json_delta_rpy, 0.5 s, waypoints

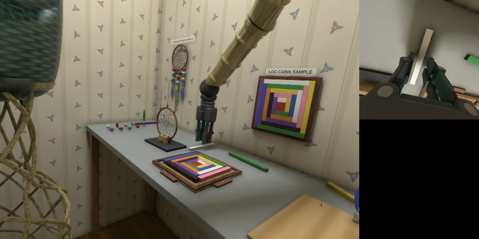R 705 -259 48, -1 1 -100, -32 -95 -1, 30. Camera -91 -620 289, 83 52 -18, 54 -84 8

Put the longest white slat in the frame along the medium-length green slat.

{"arm": {"position": {"x": -0.6, "y": -1.0, "z": -22.1}, "rotation": {"roll": -0.3, "pitch": 0.0, "yaw": 0.0}}}
